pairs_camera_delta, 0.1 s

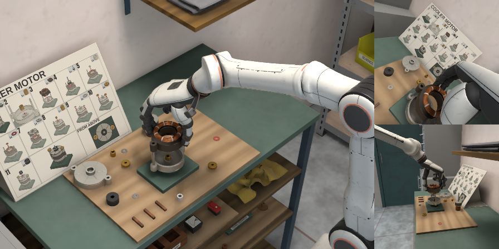R -52 24 1708, -1 72 69, -87 -35 35, 84, tips 21 13 177, 34 119 178, 9 118 178, -15 60 79, -31 59 72. Camera 1325, 2 -74 -67

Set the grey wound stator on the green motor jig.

position x=+1 y=-1 z=-2 rotation rx=-0.1 ry=+0.0 rz=+0.0 grip=-15 thumb thumb_x=+1 thumb_y=+26 thumb_z=-3 index index_x=-1 index_y=-13 index_z=-1 middle middle_x=+0 middle_y=-13 middle_z=-2 ring ring_x=+0 ring_y=+0 ring_z=+0 little little_x=+1 little_y=+0 little_z=+0
